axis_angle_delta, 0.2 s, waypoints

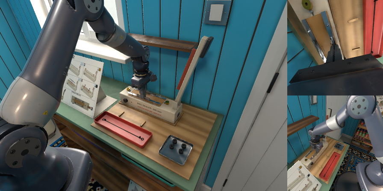R 507 -273 109, 0 0 -100, -84 55 0, 3. Base. Camera -168 -311 600, 81 4 -59, 1 -100 -6

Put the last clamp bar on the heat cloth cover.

position: -0.1 0.0 -0.5; gripper: 0.0
base: 0.0 0.0 0.0
